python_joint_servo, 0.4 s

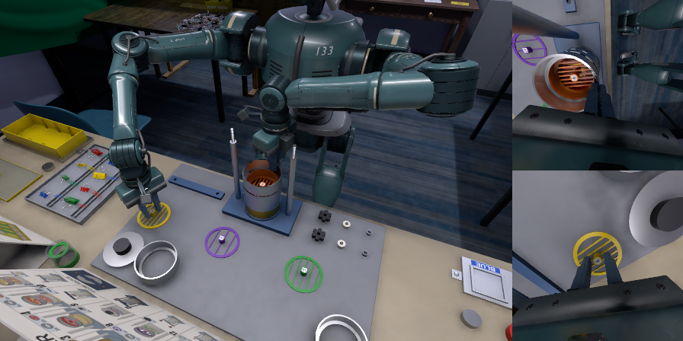R joints 101 40 -123 82 -77 66 -31, 530 -270 35, 0 0 -100, 92 -39 0, 24. L joints 111 19 -104 114 -74 76 -17, 343 19 151, 0 0 -100, -95 31 1, 3. Torso joints 348. Base. Camera 859 208 672, -64 -30 -70, -41 91 -2
right.servo_j([1.765, 0.703, -2.148, 1.424, -1.341, 1.153, -0.544])
right.gripper.move(0.024)
left.servo_j([1.939, 0.329, -1.812, 1.998, -1.290, 1.331, -0.293])
left.gripper.move(0.003)
torso.move(0.348)
base.move(0.000, 0.000, 0.000)

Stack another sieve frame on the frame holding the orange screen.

right.servo_j([1.762, 0.695, -2.172, 1.419, -1.334, 1.127, -0.547])
left.servo_j([1.928, 0.327, -1.824, 2.003, -1.308, 1.317, -0.285])
left.gripper.move(0.000)
